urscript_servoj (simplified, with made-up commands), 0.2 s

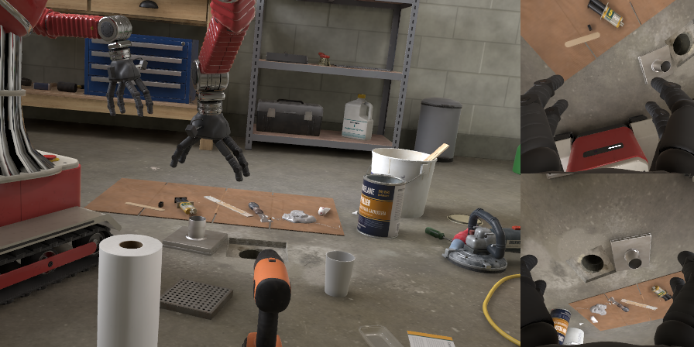R joints 11 78 -30 120 41 -47 -44, 384 -419 245, 15 2 -99, -5 100 2, 126, tips 18 -91 135, 18 91 136, -18 91 136, -18 -91 136. L joints 88 18 -86 104 -131 81 -16, 537 -38 336, 15 -16 -98, -19 -97 13, 111, tips 18 63 147, 18 -63 147, -18 -63 147, -18 63 147. Torso joints 17. Camera -737 -1122 549, 87 44 -22, 46 -88 9
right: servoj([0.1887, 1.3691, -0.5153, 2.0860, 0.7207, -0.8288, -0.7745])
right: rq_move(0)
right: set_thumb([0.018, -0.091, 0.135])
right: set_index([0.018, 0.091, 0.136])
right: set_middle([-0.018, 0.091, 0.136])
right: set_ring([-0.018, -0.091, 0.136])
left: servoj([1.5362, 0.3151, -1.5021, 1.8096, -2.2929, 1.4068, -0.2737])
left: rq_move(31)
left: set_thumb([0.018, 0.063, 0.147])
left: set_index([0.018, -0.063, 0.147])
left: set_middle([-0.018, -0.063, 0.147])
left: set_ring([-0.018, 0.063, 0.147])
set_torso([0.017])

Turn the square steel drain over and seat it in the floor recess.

right: servoj([0.1611, 1.2090, -0.5166, 2.0412, 0.4235, -0.7395, -0.7317])
right: set_thumb([0.018, -0.080, 0.143])
right: set_index([0.018, 0.081, 0.143])
right: set_middle([-0.018, 0.081, 0.143])
right: set_ring([-0.018, -0.081, 0.143])
left: servoj([1.5092, 0.4190, -1.5291, 1.9308, -2.4439, 1.2099, -0.3773])
left: rq_move(63)
left: set_thumb([0.018, 0.056, 0.147])
left: set_index([0.018, -0.053, 0.147])
left: set_middle([-0.018, -0.053, 0.147])
left: set_ring([-0.018, 0.053, 0.147])
